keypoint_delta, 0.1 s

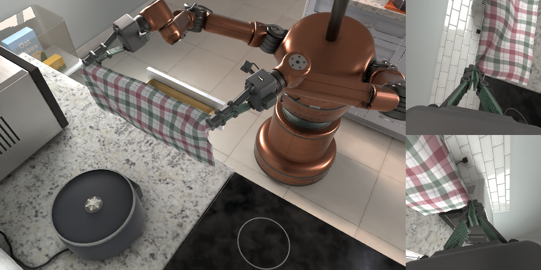R -350 611 754, -76 23 -61, -18 -97 -14, 1. L 23 610 513, -82 18 -55, 15 98 10, 1. Camera 1817, -1 79 61, 100 1 0

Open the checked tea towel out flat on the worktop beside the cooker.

R500500500499496500501504501 L500500500500495499501504500
